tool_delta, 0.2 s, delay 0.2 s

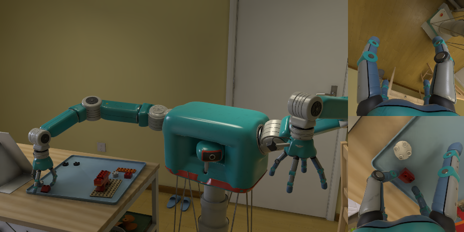R -557 739 1437, 1 100 0, 99 -1 -14, 41, tips 0 -27 123, 94 0 111, 0 27 123, -92 0 112. L 350 470 944, 0 100 0, -84 0 55, 126, tips 0 73 123, 73 0 123, 0 -73 123, -73 0 123. Base. Camera 779, 0 29 96, 100 0 0

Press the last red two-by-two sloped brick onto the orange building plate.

R500501515500500500501t500500500i502500498m500501500r494500495 L500500500 B500500500
